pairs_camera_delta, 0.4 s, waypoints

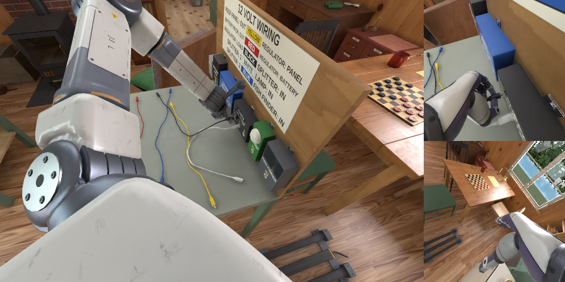R 615 145 -41, 0 62 79, 69 -57 44, 96, tips 15 -12 123, 21 106 124, 4 106 125, -13 107 122, -28 104 102. L 79 -88 755, 47 60 65, 28 60 -75, 0, tips 16 -36 106, 19 -57 108, 7 -45 63, -10 -43 55, -22 -42 50. Base. Head 44 52. Camera 616, 0 -62 -79

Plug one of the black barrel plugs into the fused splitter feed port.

R: position x=+1 y=+0 z=+1 | L: position x=+10 y=-2 z=+1 rotation rx=+0.0 ry=+0.1 rz=+0.1 grip=-1 thumb thumb_x=+6 thumb_y=-19 thumb_z=-12 index index_x=+4 index_y=+18 index_z=-13 middle middle_x=+0 middle_y=+0 middle_z=+0 ring ring_x=-1 ring_y=+0 ring_z=-1 little little_x=+0 little_y=+0 little_z=+0 | base forward=+0 left=+0 turn_left=+0.0
